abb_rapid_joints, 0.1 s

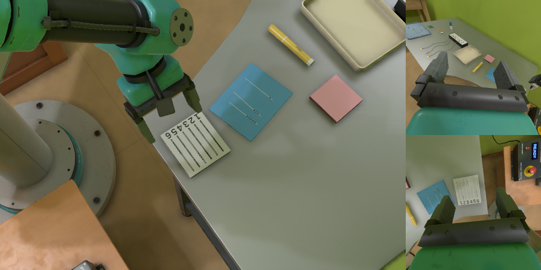R joints -23 40 107 111 -52 117, 555 -67 154, 39 -36 -85, -69 -72 -1, 84. L joints -8 11 147 12 -61 153, 509 274 304, 99 -1 -13, -1 -100 -4, 94. Camera 678 -373 935, -8 34 -94, 98 19 -1
T_ROB_R: MoveAbsJ [-23.3,40.1,106.7,111.1,-51.5,117.2], vmax, fine, tool0;
T_ROB_R: g_MoveTo 84.2;
T_ROB_L: MoveAbsJ [-8.0,11.4,146.7,11.6,-61.1,153.1], vmax, fine, tool0;
T_ROB_L: g_MoveTo 94.0;

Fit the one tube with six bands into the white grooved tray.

T_ROB_R: MoveAbsJ [-24.0,39.5,106.6,112.1,-52.2,116.4], vmax, fine, tool0;
T_ROB_R: g_MoveTo 94.0;
